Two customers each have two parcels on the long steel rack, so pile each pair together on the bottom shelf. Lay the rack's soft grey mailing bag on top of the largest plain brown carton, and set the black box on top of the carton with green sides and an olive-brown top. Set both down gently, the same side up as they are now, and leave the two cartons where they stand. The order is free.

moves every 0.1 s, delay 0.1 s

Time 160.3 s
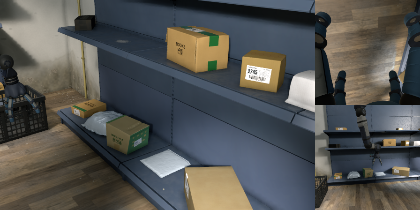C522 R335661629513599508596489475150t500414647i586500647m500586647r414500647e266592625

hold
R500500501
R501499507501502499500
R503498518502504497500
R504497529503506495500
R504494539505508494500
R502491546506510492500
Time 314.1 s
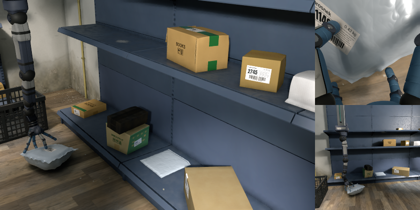C522 R308777743527593476430536562124t500430647i612500631m500570647r385500629e300652750

R507501493i504500497
R508500493499500499500i504500496
R508499494i502500498m501499499
R508499494499500498500
R509499492498500498500i498500501
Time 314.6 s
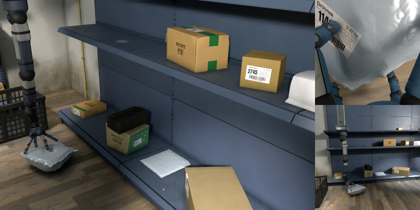C522 R311777740528593475431537562125t500430647i617500627m500571646r385500629e300652750

R508498493i497500502
R508498494499500498500i497500503
R510497493498500497500i497500503m500498501
R507495495497500496500
R507494495496500495500i496500503m500497501
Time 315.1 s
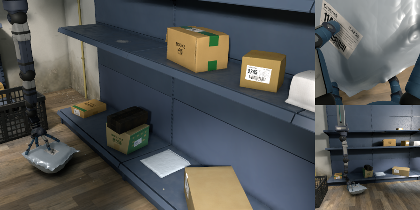C522 R315776736531591471433542561126t500430647i616500627m500572646r385500629e300652750

R507493495495500494500i497500503m500496501
R507492495495500494500
R506492496496500495500i498500502m500495501
R507492494496500495500i499500501
R506492494495500495500i501500499m500495501
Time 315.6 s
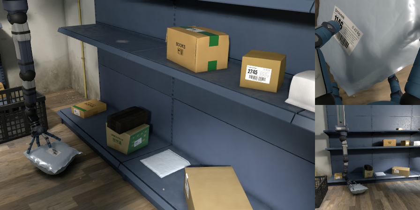C522 R318772734539585465437553557126t500430647i613500630m500572646r385500629e301652749

R505492496495500495500
R504492496496500496500
R506492494497500496500
R508492493497500496500
R507492494497500497500
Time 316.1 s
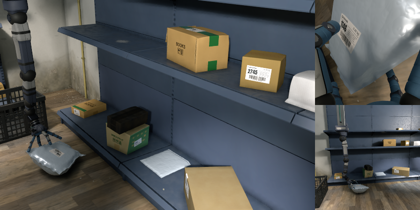C522 R321767731546579459442562553124t500430647i614500629m500570647r385500629e301652749

R506493495498500497500
R506493494498500498500
R507492494498500498500
R507493494498500498500
R504496496m500498501
